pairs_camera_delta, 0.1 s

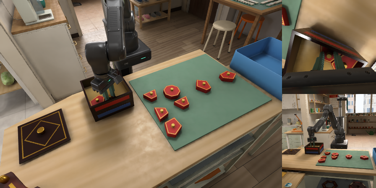R -139 11 730, 6 69 72, -56 62 -55, 25. Base. Camera 616, -6 -69 -72

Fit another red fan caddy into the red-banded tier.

position x=-1 y=-8 z=-8 rotation rx=-0.1 ry=+0.0 rz=+0.0 | base forward=+0 left=+0 turn_left=+0.0
